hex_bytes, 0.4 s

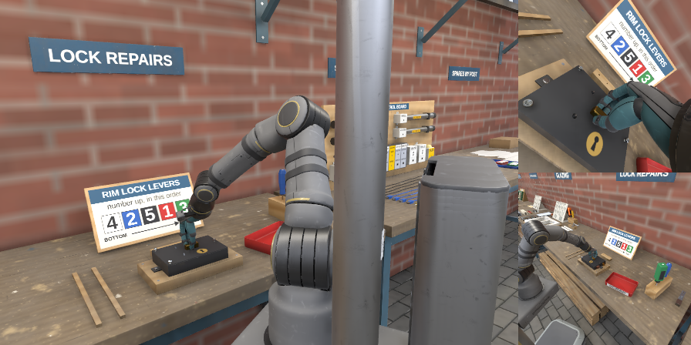R -207 396 940, 0 100 0, -59 0 80, 9, tips 13 29 104, 20 50 105, 5 50 105. Base. Camera 1352, -1 20 98, 100 3 0

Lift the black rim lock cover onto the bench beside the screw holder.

8007FC715800800800FFF800800800800800800800800800800800800
